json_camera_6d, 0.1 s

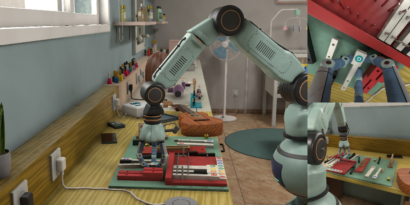R -3 215 1410, 0 98 20, -12 19 -97, 29, tips 0 -24 146, 19 11 146, -18 11 146. Base. Camera 521, -1 -98 -20
{"arm": {"position": [-0.003, 0.215, 1.410], "rotation": [0.992, 0.021, -0.121, -0.122, 0.194, -0.973], "gripper": 0.029, "thumb": [0.000, -0.024, 0.146], "index": [0.019, 0.011, 0.146], "middle": [-0.018, 0.011, 0.146]}, "base": [0.000, 0.000, 0.000]}

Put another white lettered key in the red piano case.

{"arm": {"position": [0.022, 0.182, 1.403], "rotation": [0.992, 0.021, -0.125, -0.127, 0.195, -0.973], "gripper": 0.014, "thumb": [0.000, -0.016, 0.143], "index": [0.016, 0.004, 0.143], "middle": [-0.017, 0.008, 0.145]}, "base": [0.000, 0.000, 0.000]}
